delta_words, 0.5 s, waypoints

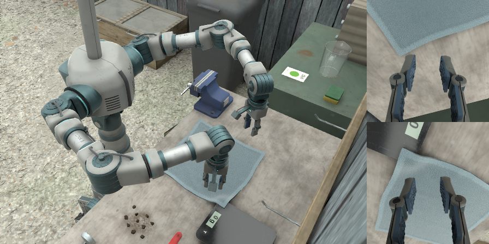R 100 886 582, -1 100 1, -99 -1 15, 34. L 260 888 831, -1 100 1, -48 -1 88, 34. Base. Camera 1001, 0 72 70, 100 0 0

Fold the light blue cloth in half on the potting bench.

R right 44 down 33 near 20 cw 28 L right 53 down 49 near 49 ccw 24 B500500500
